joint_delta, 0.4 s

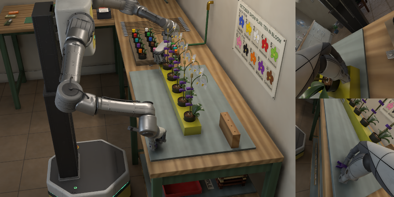R joints -22 70 2 100 104 -55 -69, 362 -572 15, 0 0 -100, 57 82 0, 0, tips 18 42 121, 20 65 123, 7 47 77, -11 44 68. L joints 51 48 -62 99 105 -78 -101, 527 148 64, 11 -17 -98, 87 50 1, 0, tips 19 -46 120, 20 -55 121, 7 -49 67, -11 -47 60. Torso joints 813. Base. Camera 133 -1901 1163, 12 83 -54, 99 -16 -2

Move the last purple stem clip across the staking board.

R439532539565473574646500t503526487i504475485m500500495r500501495 L495496497490496503491500t503473487i505523485m500501501r500500500 B500500500
